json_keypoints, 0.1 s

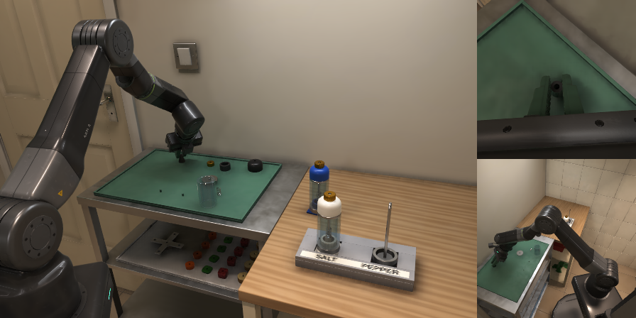R 369 641 40, -17 62 -77, 96 27 0, 13. Base. Camera 364 -651 603, 14 89 -43, 98 -19 -7
{"arm": {"points": [389.4, 566.4, 131.7, 352.6, 636.3, 39.8, 384.7, 645.2, 39.7]}, "base": [0.0, 0.0, 0.000]}

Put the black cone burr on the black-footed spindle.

{"arm": {"points": [390.1, 564.8, 134.6, 359.6, 636.6, 42.8, 379.3, 642.0, 42.8]}, "base": [-0.1, 0.0, 0.000]}
